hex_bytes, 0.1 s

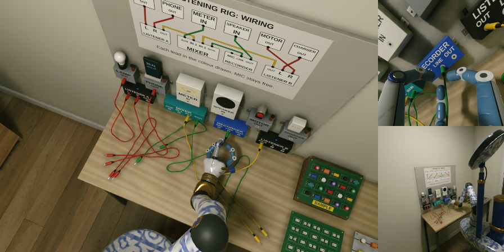R 151 1164 405, 38 6 92, 22 96 -15, 26, tips 0 -21 133, 18 11 133, -18 11 132. Base. Camera 1282, 1 93 38, 100 -1 0

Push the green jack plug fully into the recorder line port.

8038198557F1816819D0C800800800800800800800800800800800800
